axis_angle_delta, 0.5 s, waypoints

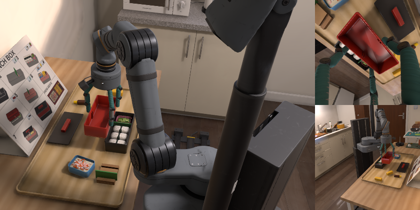R 505 -7 930, 4 0 -100, 81 58 3, 113. Base. Camera -215 601 1672, 50 -63 -59, -75 -66 7

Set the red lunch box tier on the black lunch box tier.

position: -5.9 -4.3 -0.3; rotation: 0.23 -0.97 0.04 3.6; gripper: 10.0
base: 0.0 0.0 0.0
